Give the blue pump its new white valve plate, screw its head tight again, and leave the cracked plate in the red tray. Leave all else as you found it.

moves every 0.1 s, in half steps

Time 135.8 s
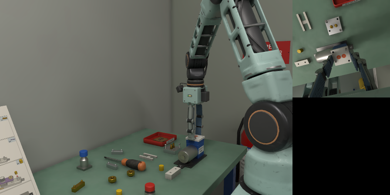C508 R546573493500600500560500580055e553454422

hold
hold
hold
R500500500500500500517
hold
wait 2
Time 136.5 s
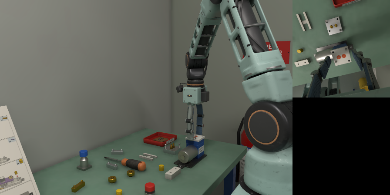C508 R546573493500600500560500580072e553454422

R500498500
R500488500
R500478500
R500468500
R498464499
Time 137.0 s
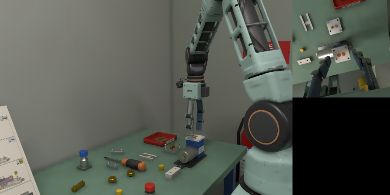C508 R546568493500600500560500580072e554453419

R489470506
R477486517
R456504532
R438520545
R430540548
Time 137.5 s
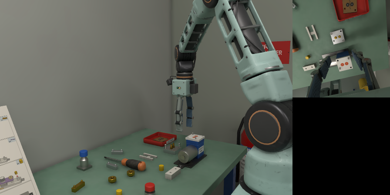C508 R537567500500600500560500580072e550456424

R434552545
R453548533
R473534522
R488516510
R495504502
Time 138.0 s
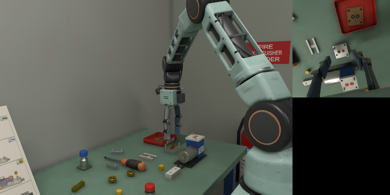C508 R526577508500600499560500580072e543464434

hold
hold
R500510500
R500524500
R500540500
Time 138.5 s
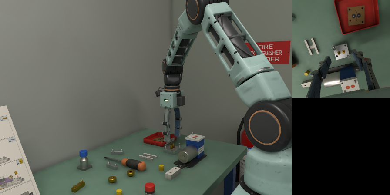C508 R526580508500600500560500580072e542465435

R500550500
R500548500
R500540500
R500526500
R500516500
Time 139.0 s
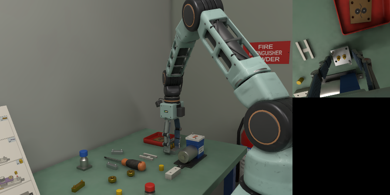C508 R526591508500600500560500580072e540469439

R500508500
hold
hold
R500500500500500500479
hold
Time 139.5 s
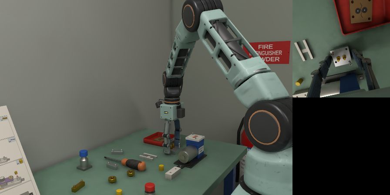C508 R526592508500600500560500580068e540469439

hold
hold
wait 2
R500500500500500500494
hold
hold
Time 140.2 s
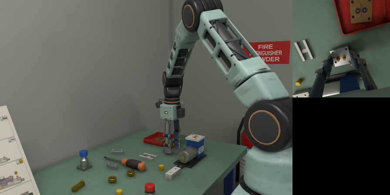C508 R526592508500600500560500580055e540469439

hold
hold
R500492500
R500482500
R500472500
R500466500
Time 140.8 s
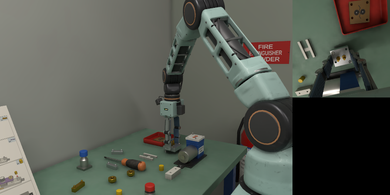C508 R526587508500600500560500580055e541468438

R503462499
R506460496
R514446490
R523428483
R533418476
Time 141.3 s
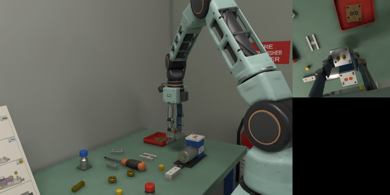C508 R530572505500600500560500580055e545462431

R540420473
R549430467
R555442463
R553472462
R547504467498498499500
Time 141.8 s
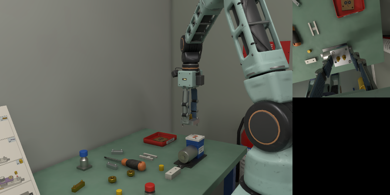C508 R542558496500600500560500580055e555452418

R532530478
R519538488500500500500
R507532494
R501518498
hold
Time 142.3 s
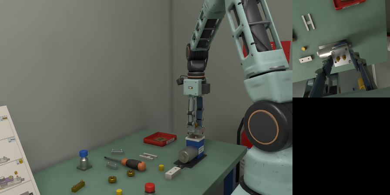C508 R547566493500600500559500581055e556452418

hold
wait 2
R500502500
R500506500
R500510500
R500510500
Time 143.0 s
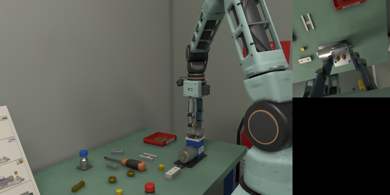C508 R547567493500600500559500581055e555452418

R500506500
R500504500
R499508502
R499510502
R500510500
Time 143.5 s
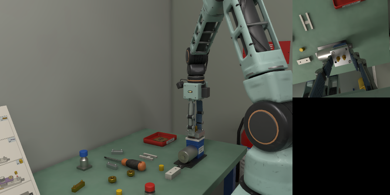C508 R547570493500600500559500581055e555453420

R498512499
R499510502
R499508502
R499506502
hold
R499500502
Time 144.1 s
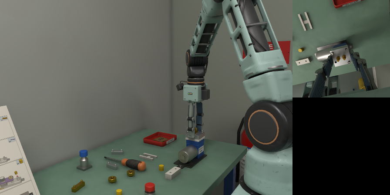C508 R547571493500600500559500581055e554453421

hold
hold
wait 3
R500500500500500500517
hold
hold
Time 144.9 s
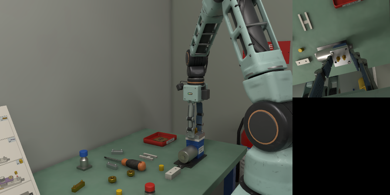C508 R547571493500600500559500581063e554453421

R500500500
hold
hold
R500494500
R500480500
R500466500
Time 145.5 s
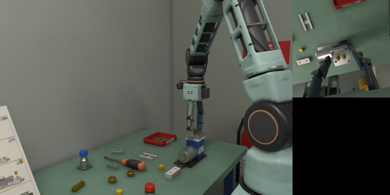C508 R547569493500600500559500581072e555453420

R500456500
R495458496500500500493
R487468495
R470474489
R448474480
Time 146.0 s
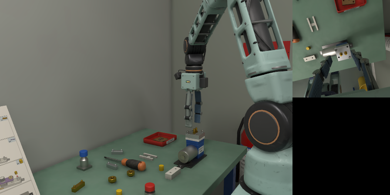C508 R543559492500600500559500581065e556451415

R426478474
R413492469
R408504467
R408512467
R410518466
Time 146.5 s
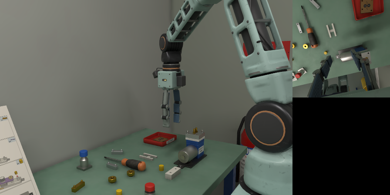C508 R520558484500600500559499581065e552450411

R410522466
R410526468499502502500
R411532468
R418538469
R427542472
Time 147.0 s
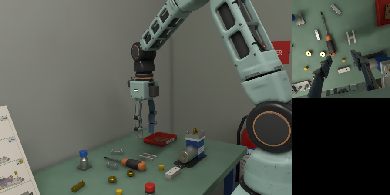C508 R497566475500600500560500580065e541454413

R444542479
R464534486
R481520495
R493508497
hold
